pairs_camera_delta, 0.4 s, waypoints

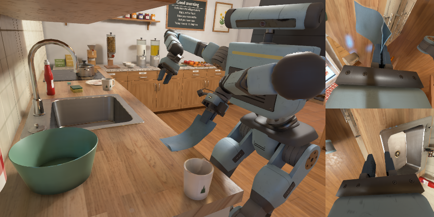R 3 -143 1029, -38 90 -20, -78 -43 -45, 26. L 173 49 834, -54 84 1, 70 44 56, 3. Camera 396, 4 -94 -33

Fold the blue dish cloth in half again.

L: position x=+6 y=-6 z=+1 rotation rx=+8.8 ry=+6.6 rz=-16.2 grip=-3
